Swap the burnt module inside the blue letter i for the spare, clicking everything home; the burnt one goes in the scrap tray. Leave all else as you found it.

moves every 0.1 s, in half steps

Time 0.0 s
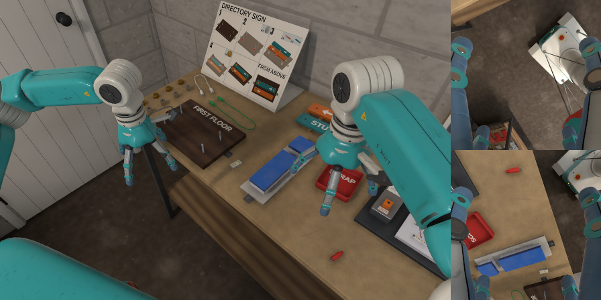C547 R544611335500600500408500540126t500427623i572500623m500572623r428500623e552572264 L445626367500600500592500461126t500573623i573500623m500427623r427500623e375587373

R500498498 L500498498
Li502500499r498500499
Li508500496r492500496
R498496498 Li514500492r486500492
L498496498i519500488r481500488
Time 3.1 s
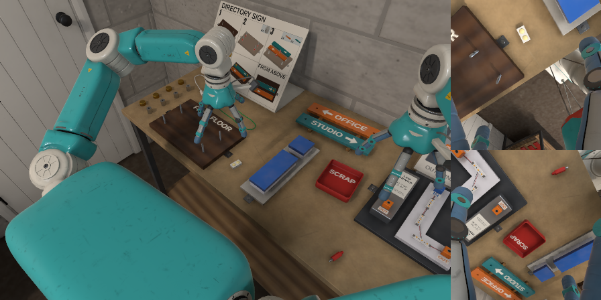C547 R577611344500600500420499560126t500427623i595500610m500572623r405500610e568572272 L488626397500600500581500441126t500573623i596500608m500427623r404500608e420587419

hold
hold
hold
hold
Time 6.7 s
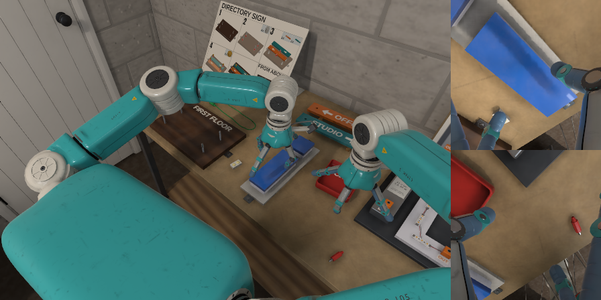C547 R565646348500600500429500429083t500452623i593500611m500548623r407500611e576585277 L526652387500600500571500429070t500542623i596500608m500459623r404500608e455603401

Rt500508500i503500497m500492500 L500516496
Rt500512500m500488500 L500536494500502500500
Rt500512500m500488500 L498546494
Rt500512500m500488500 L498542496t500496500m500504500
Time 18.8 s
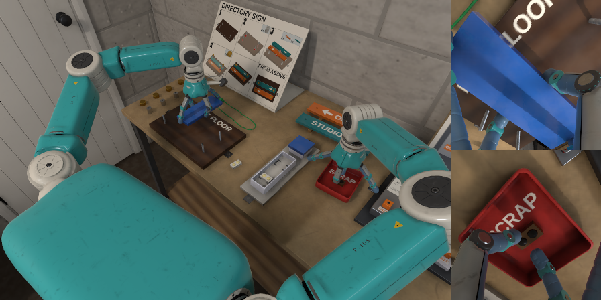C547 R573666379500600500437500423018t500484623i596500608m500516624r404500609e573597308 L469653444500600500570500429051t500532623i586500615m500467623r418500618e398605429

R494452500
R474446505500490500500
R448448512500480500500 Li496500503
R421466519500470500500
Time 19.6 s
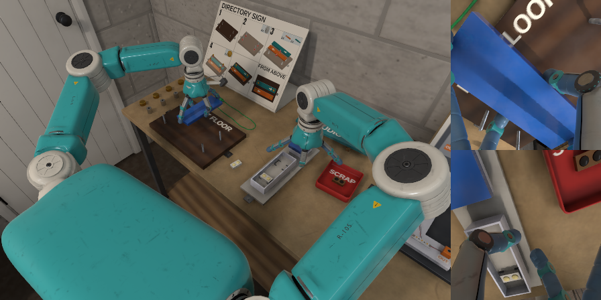C547 R543655387500600500474500403018t500484623i596500608m500516624r404500609e564590317 L469653444500600500570500429051t500532623i586500615m500467623r418500618e398605429

R399498527500450500500
R399496527500448500500 Li496500502
R399496525500450500500
R399498525500450500500
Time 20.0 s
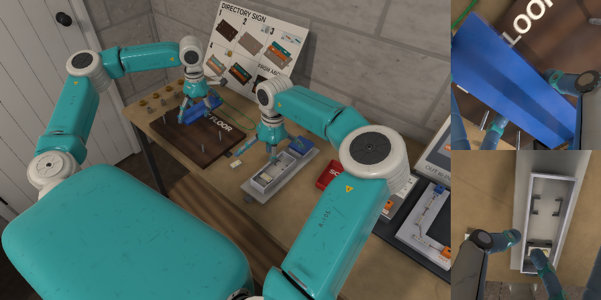C547 R521655393501600500513500401018t500484623i596500608m500516624r404500609e555591328 L469653444500600500570500429051t500532623i586500615m500467623r418500618e398605429

R403498527500452502500 Li497500502
R409500525500456502500
R419504519502458500500
R437514514502462500500
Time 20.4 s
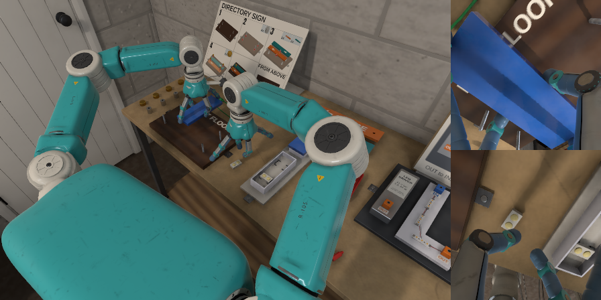C547 R502656398501600500545500411018t500484623i596500608m500516624r404500609e543594337 L469653444500600500570500429051t500532623i587500615m500467623r418500618e398605429

R456522511500468500500e469514521
R476526505500478500500
R492522502502488500500
R500512498
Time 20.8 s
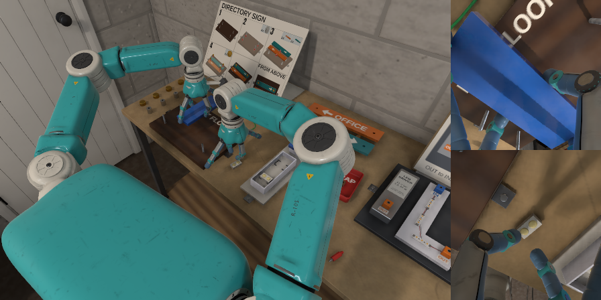C547 R498661399500600500557500418018t500484623i596500608m500516624r404500609e539597341 L469653444500600500570500429051t500532623i587500615m500467623r418500618e398605429

R500502498500498500500
hold
hold
R502514496500502500500
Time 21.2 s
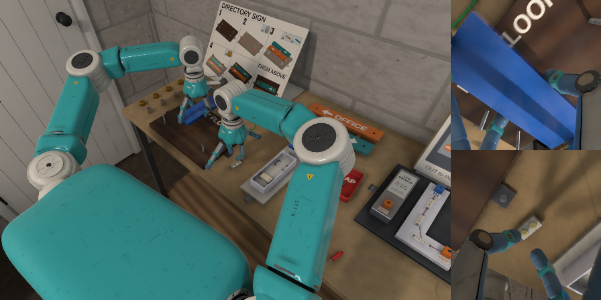C547 R498662399501600500558500418018t500484623i596500608m500516624r404500609e539597341 L469653444500600500570500429051t500532623i587500615m500467623r418500618e398605429

R502532494
R502536494500502500500
R500530496
R498520498
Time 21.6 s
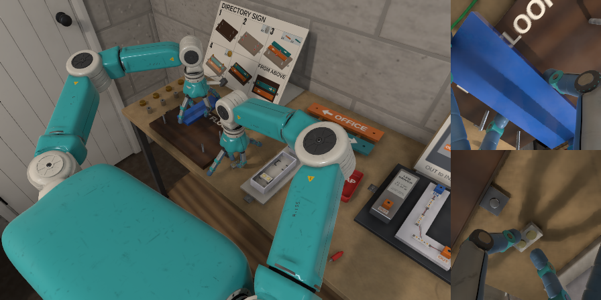C547 R499669399500600500557500418018t500484623i596500608m500516624r404500609e540601341 L469653444500600500570500429051t500532623i587500615m500467623r418500618e398605429

R498514498
hold
R500500498
Rt500505500m500495500
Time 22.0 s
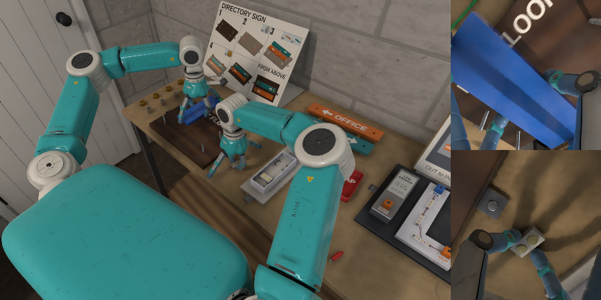C547 R499671399501600500557500418018t500484623i596500608m500516624r404500609e540602342 L469653444500600500570500429051t500532623i587500615m500467623r418500618e398605429

Rm500494500
Rt500506500m500494500
Rt500510494i498500502m500485491r501500501
Rt500519487i496500504m500472479r503500503
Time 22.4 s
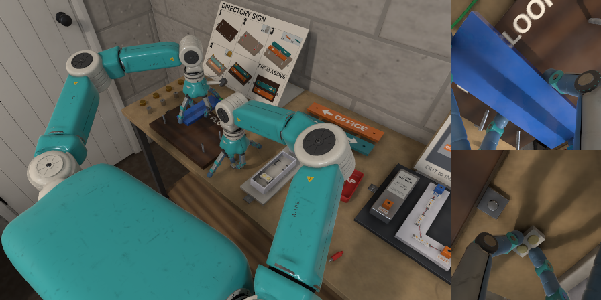C547 R499671399501600500557500418011t500488624i596500609m500512624r404500609e540602342 L469653444500600500570500429051t500532623i587500615m500467623r418500618e398605429

Rt500525480i495500504m500464468r506500505
Rt500519486i495500504m500472478r506500505
Rt500518487i495500504m500473478r506500504
Rt500519486i495500504m500472477r505500504
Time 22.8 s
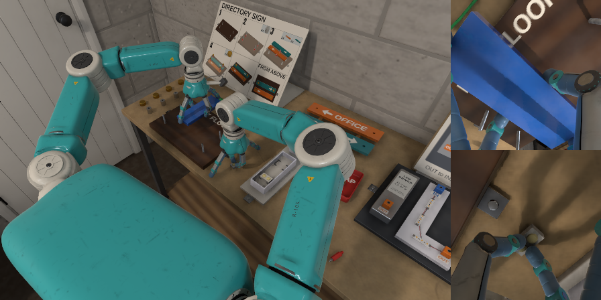C547 R499671399500600500557500418005t500490621i590500614m500509622r411500615e540601342 L469653444500600500570500429051t500532623i587500615m500467623r418500618e398605429

Rt500520486i494500504m500471476r505500504
Rt500521485i494500504m500471475r506500504
Ri495500503m500470474r503500502
R500494498i495500503
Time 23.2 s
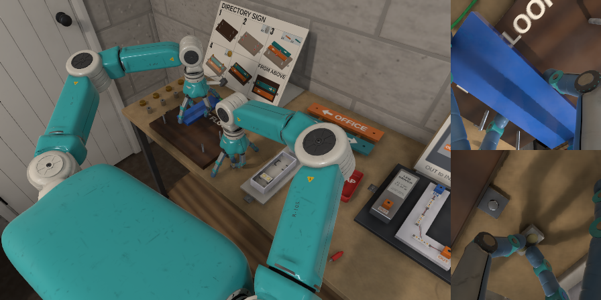C547 R499671399500600500557500418005t500490621i583500618m500509622r416500618e540601342 L469653444500600500570500429051t500532623i587500615m500467623r418500618e398605429

R500484498i495500503r501500501
R498472500
R498462500500502500500
R500448498500514500500t500521484r499500499
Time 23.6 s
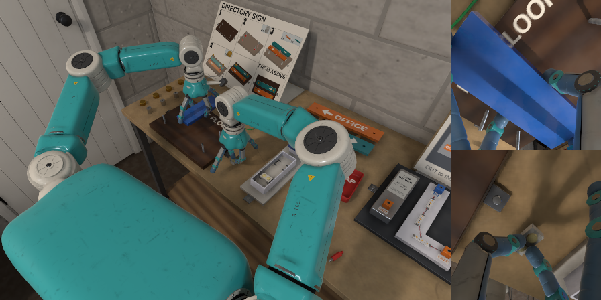C547 R499665399500600500555500416005t500490621i579500621m500509622r417500619e540599341 L469653444500600500570500429051t500532623i587500615m500467623r418500618e398605429

R506436496500528500500
R530438493500544500500
R556450490500556500500
R575468487500564500500
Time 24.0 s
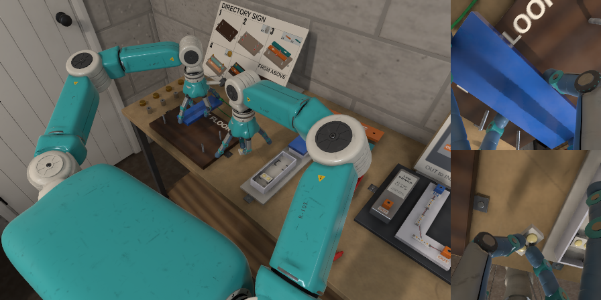C547 R507653397500600500522500403005t500490621i579500621m500509622r419500620e543592336 L469653444500600500570500429051t500532623i587500615m500467623r418500618e398605429

R581484485500570500500
R581494485500574500500e537482465
R575500485500574500500
R567502486500572498500
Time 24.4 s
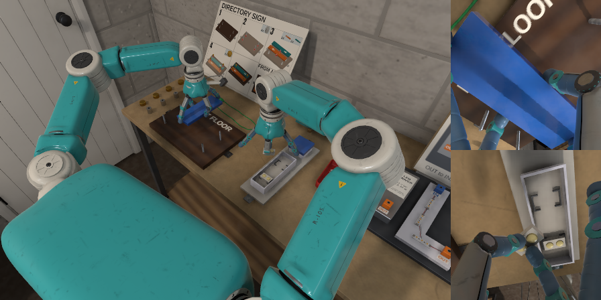C547 R525652394500600500467500406005t500490621i579500621m500509622r419500620e552588329 L469653444500600500570500429051t500532623i587500615m500467623r418500618e398604429

R556506488500568498500
R540514491500560500500
R524522495500552500500
R512522496500534500500
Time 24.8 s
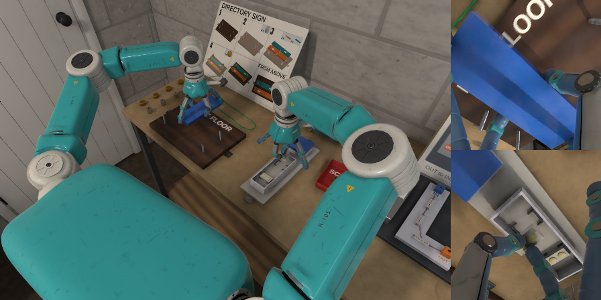C547 R532656393500600500433500426005t500490621i579500621m500509622r419500620e555588326 L469653444500600500570500429051t500532623i587500615m500467623r418500618e398604429

R502516498500514500500
R500508498500504498500
hold
R498498500500500500500
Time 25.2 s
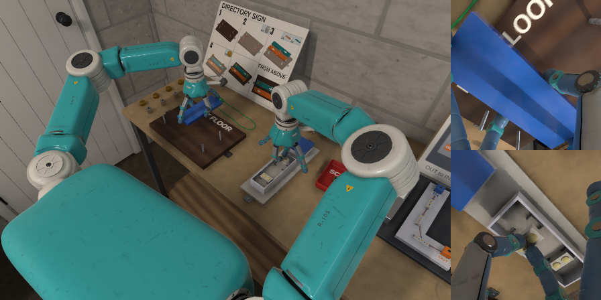C547 R533659393501600500428501430005t500490621i579500621m500509622r419500620e555589326 L469653444500600500570500429051t500532623i587500615m500467623r418500618e398604429

hold
R498498498
R498506498
R496514498
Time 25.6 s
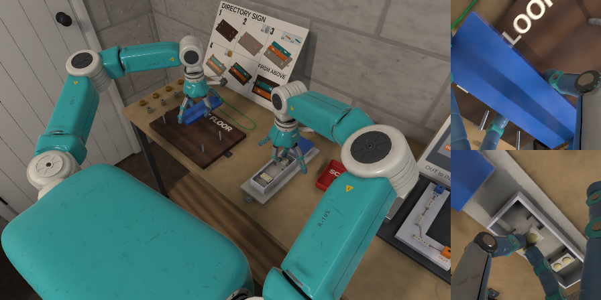C547 R533660393500600500428500430005t500490621i579500621m500509622r419500620e556590326 L469653444500600500570500429051t500532623i587500615m500467623r418500618e398604429

R496518498
R498516498
R498512498
R498510498
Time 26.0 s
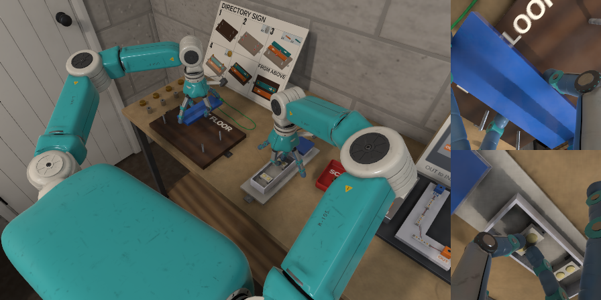C547 R532664393500600500428500430005t500490621i579500621m500509622r419500620e556591327 L469653444500600500570500429051t500532623i587500615m500467623r418500618e398604429

R498506498
R500504498
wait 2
R498504498
R498506498
R498512498
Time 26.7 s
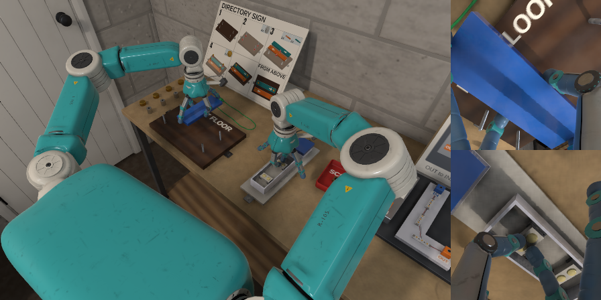C547 R532665393500600500428501430005t500490621i579500621m500509622r419500620e556592327 L469653444500600500570500429051t500532623i587500615m500467623r418500618e398604429

R500516498
R500518498
R498518500
R498512500
R498504500
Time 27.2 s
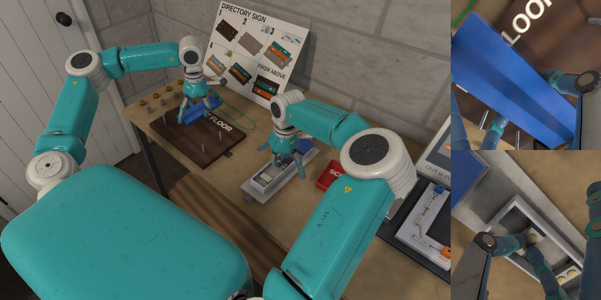C547 R532665393501600501428501430005t500490621i579500621m500509622r419500620e556592327 L469653444500600500570500429051t500532623i587500615m500467623r418500618e398604429

R498500500
R498494500
hold
hold
hold
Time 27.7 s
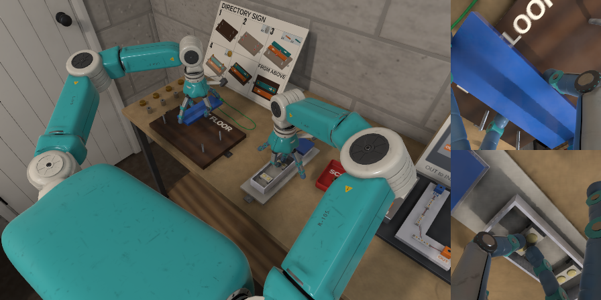C547 R532665393500600500428500430005t500490621i579500621m500509622r419500620e556592327 L469653444500600500570500429051t500532623i587500615m500467623r418500618e398604429

Rt500519487i501500499m500472477r498500499
Rt500510494i508500495m500484489r491500494
Rt500499500i511500493m500500499r486500490
Rt500494502i511500493m500507502r490500492 L500498496
R498492500t500493502i510500493m500508502 L511498484
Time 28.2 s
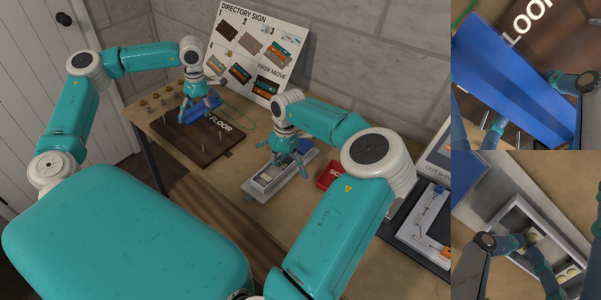C547 R532665393500600500428500430006t500490621i587500616m500509621r410500614e556592327 L469653444500600500570500429051t500532623i587500615m500467623r418500618e398604429

R500490498t500495502i507500494r497500497 L527496471
R500484496m500503501 L544496453
R500478496i503500497 L554496442
R500464498t500501500i502500498 L562496434
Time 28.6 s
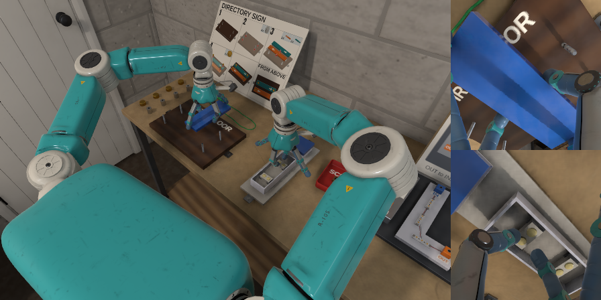C547 R532662393500600500428500430019t500484624i593500611m500516624r410500614e556591326 L478653435500600500570500429051t500532623i587500615m500467623r418500618e406604429

R502450496 L566496428e565488484
R517444475 L569498426e569490480
R536446449i502500498 L569496426
R550462428 L571496424
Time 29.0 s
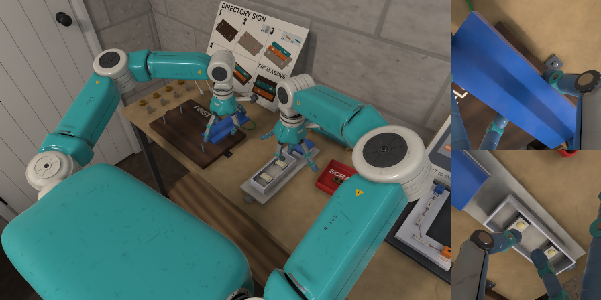C547 R536651388500600500428500430018t500485623i592500612m500516624r410500614e559585320 L493653420500600500570500429051t500532623i587500615m500467623r418500618e421603425

R557480416i502500498e547478416 L571496424
R561488412i502500498e545484409 L569498426
R561490412e543492409 L566498428
R559490414 L566496428
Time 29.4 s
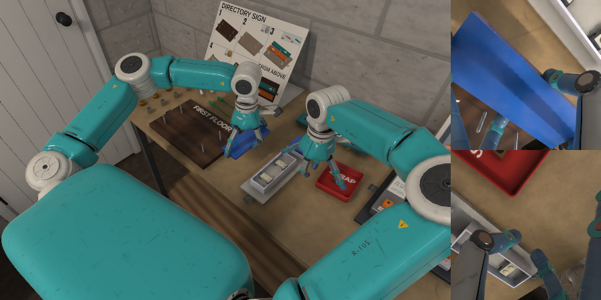C547 R548648371500600500428500430018t500485623i590500613m500516624r410500614e569582300 L507653406499600500570500429051t500532623i587500615m500467623r418500618e438602417

R557490416 L566496428
R551492426i504500497 L560500434
R544492437 L554504444
R536492449 L539514457
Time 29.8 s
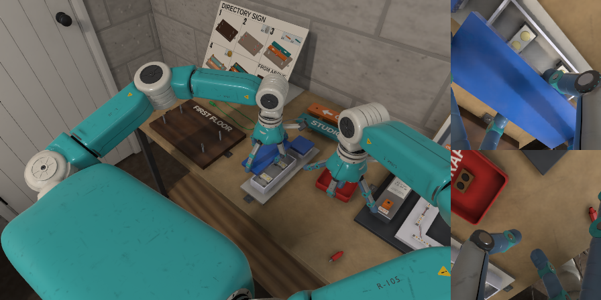C547 R561647353500600500428500430018t500485623i592500612m500516624r410500614e575583282 L522654390499600500570500429051t500532623i587500615m500467623r418500618e452603405

R527494459i503500497 L525522471
R513496478i503500497 L512526486
R502496494i503500497 L502522496
L498512500
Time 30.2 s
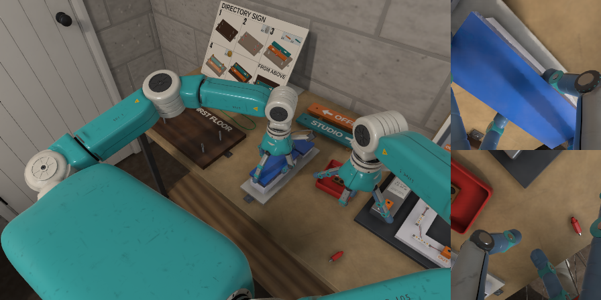C547 R565646348500600500428500430018t500485623i593500611m500516624r410500614e576584276 L526659386500600500570500429051t500532623i587500615m500467623r418500618e456606402

hold
hold
R498498498
hold
L498504498
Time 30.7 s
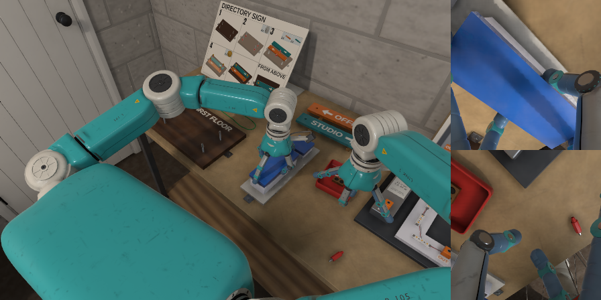C547 R565646348500600500428500430018t500485623i593500611m500516624r410500614e576584277 L526660386500600500570500429051t500532623i587500615m500467623r418500618e455607402

L498512498
L498514498
L500512498
L500510498
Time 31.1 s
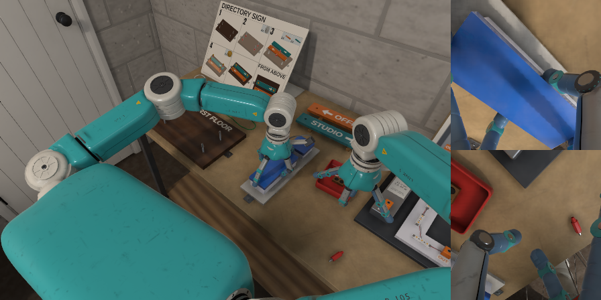C547 R565646348500600500428500430018t500485623i593500611m500516624r410500614e576584277 L526663386500600500570500429051t500532623i587500615m500467623r418500618e456608402

L498506498
L498502498
hold
hold
L500502498
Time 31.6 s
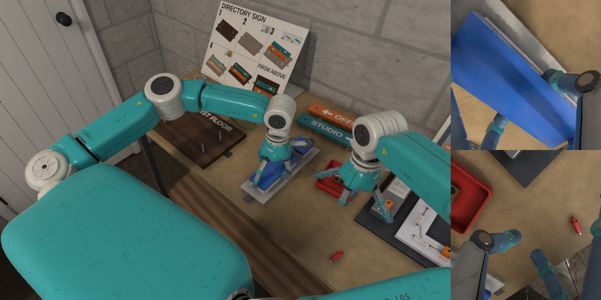C547 R565646348500600500428500430018t500485623i593500611m500516624r410500614e576584277 L526664386500600500570500429051t500532623i587500615m500467623r418500618e456609403

L500508498
L498510498
L498512500
L498514500
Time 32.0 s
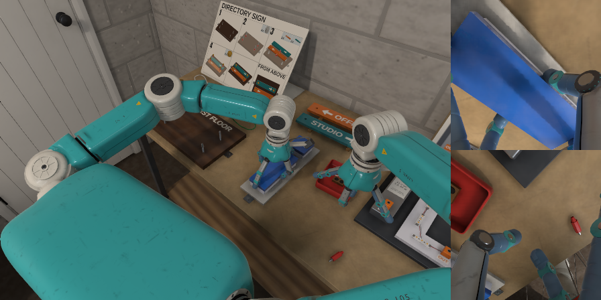C547 R565646347500600500428500430018t500485623i593500611m500516624r410500614e576584277 L526665386500600500570500429051t500532623i587500615m500467623r418500618e456610403

L498514500
L498508500
L498502500
L500496500
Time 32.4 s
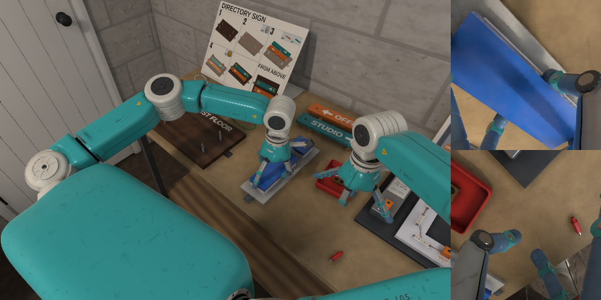C547 R565647348500600500428500430018t500485623i593500611m500516624r410500614e576584277 L526665386500600500570500429051t500532623i587500615m500467622r418500618e456610403

L500492500
hold
L498492500
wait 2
L500494500t500486495i498500501m500522492r502500501
Lt500500499i501500500m500501500r499500500
L498496500t500501500i501500500m500499500r501500500
Lt500502500i499500500m500498500r501500500
L500496498t500503500i499500500m500497500
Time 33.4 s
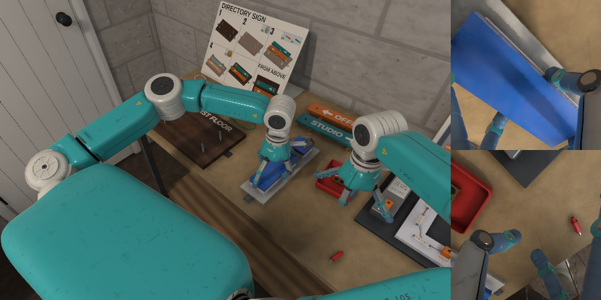C547 R565646348500600500428500430018t500485623i593500611m500516624r410500614e576584276 L526665386500600500570500429057t500535623i587500615m500465623r418500618e456609403

L500494498t500506500i502500499m500493500r496500498
L498484498t500506500i504500498r494500497
L498472498i504500497r489500493
L498452498i505500496r493500495
